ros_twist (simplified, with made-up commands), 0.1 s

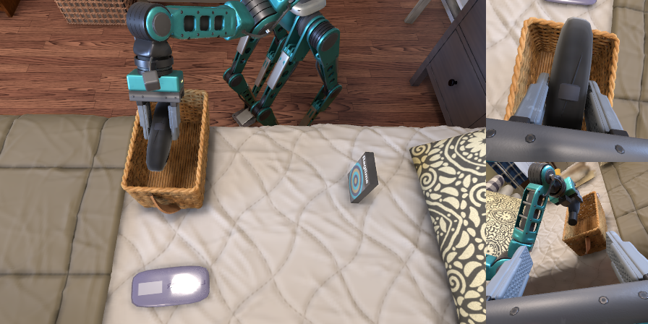R 436 -94 1041, 30 91 -28, 84 -39 -38, 94. L 583 289 893, 31 44 -84, 82 -58 0, 46. Camera 647 662 1443, -27 -36 -89, -83 55 3

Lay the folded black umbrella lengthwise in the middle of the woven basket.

right_twist: {linear: {x: 0.000, y: 0.000, z: 0.000}, angular: {x: 0.00, y: 0.00, z: 0.00}}
right_gripper: {position: 0.094}
left_twist: {linear: {x: 0.006, y: -0.006, z: 0.005}, angular: {x: 0.02, y: -0.01, z: 0.02}}
left_gripper: {position: 0.036}
